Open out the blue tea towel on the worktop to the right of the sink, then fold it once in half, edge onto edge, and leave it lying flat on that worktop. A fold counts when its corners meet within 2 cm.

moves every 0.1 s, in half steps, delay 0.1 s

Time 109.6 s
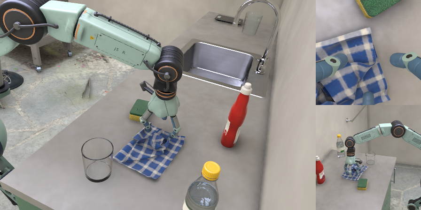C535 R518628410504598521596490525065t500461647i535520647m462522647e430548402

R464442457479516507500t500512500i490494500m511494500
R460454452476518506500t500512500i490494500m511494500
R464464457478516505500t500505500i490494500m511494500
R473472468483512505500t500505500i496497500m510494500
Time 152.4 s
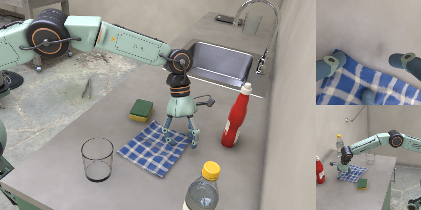C535 R538633400522591466448482417069t500455647i535521647m464521646e438561414

Rt500492500m491505501
Rt500504500i495497499m503496500
Rt500511499i490494498m511492498
R500500500t500512499
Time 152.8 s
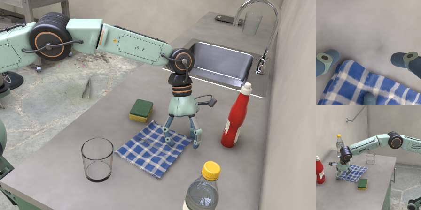C535 R539633400522591465447481417075t500450646i535521646m461524646e439563414

R499478498i494496499m508494499
R497452497500500500500t500500501i507504502m495502502
R482434495t500497501i510505502m493504502
R473436492m493504501
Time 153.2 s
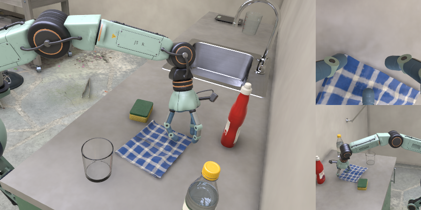C535 R538627399522591465447481417061t500459646i532518646m467519646e438562414

R482462495
hold
hold
R500502500
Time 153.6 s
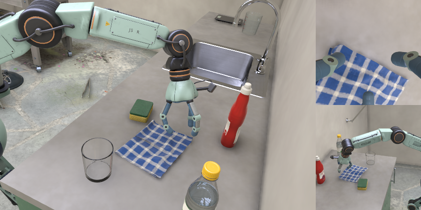C535 R535620399522591465447481417071t500457646i538521647m462522646e435555413

hold
hold
R499520498492502501500
R496538495484502503500
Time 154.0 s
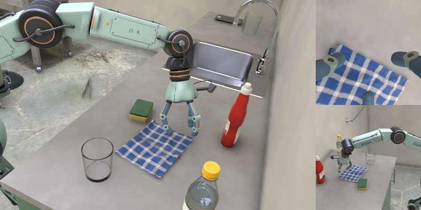C535 R535620398521591465447480417071t500457646i538521647m462522646e435555413

R497546497481502502500
R501540497485502500500
R506528499492500501500
R510516502
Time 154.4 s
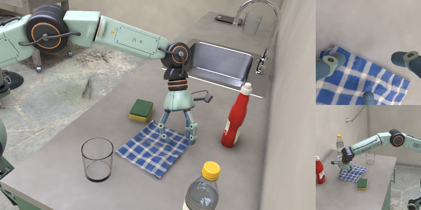C535 R534630397519587454446470421071t500457646i538521647m462522646e437559416

R513510505
R513506505
R511506506
R511506504
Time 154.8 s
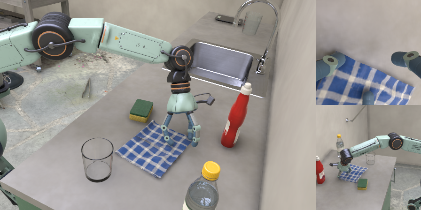C535 R537632398519586453447469421071t500457646i538521647m462522646e439564417

R508508503
R505508502
hold
R503504501
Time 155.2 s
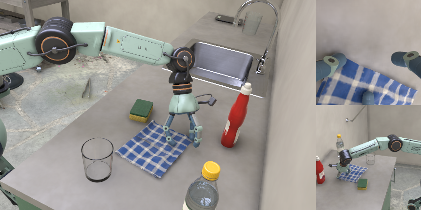C535 R539633399519586454447470421070t500458646i538521647m462522646e441567418

Rt500497501
R500504500
Rt500496501
R499504503t500495501
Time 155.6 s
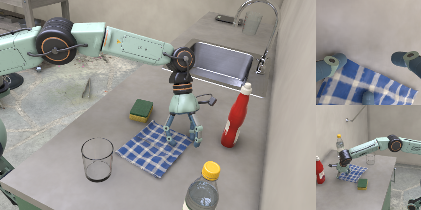C535 R539633399520586454447470421070t500459646i538521647m462522646e441568418

R501504506
R499504509t500495501
R500504511t500495501
R498506510
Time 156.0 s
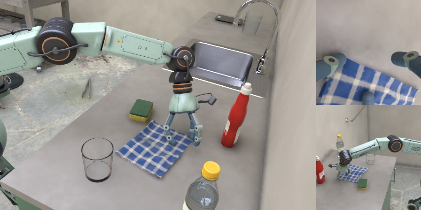C535 R539632400520586454447470421070t500458647i538521647m462522646e441568419

R498506510t500495500
Rt500494500
hold
hold
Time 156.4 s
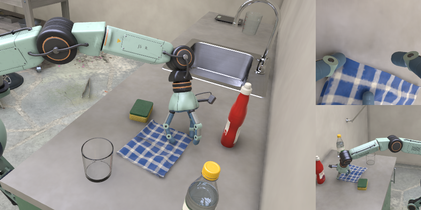C535 R539632402520586454446470421071t500457646i538521647m462522646e441568419

R498496501t500494501
R496484502
R491464499t500498500
R483450496t500503500
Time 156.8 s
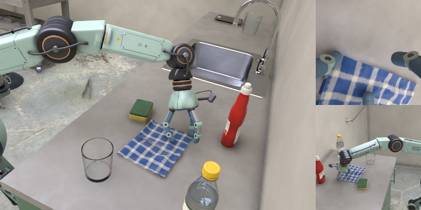C535 R538630402519586453447469421074t500452647i538521647m462522646e440567419

R481452495t500504500
R483460496
R490478498
hold
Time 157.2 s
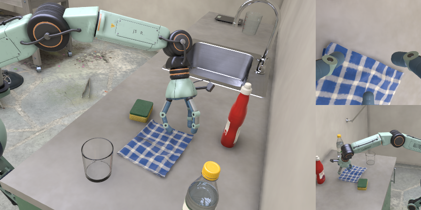C535 R535620401520586453447469421072t500455647i538521647m462522646e437559418

R500500500
hold
R501502502t500507500i494497500m505497500
R513514510500502496500t500513500i489494500m510494500
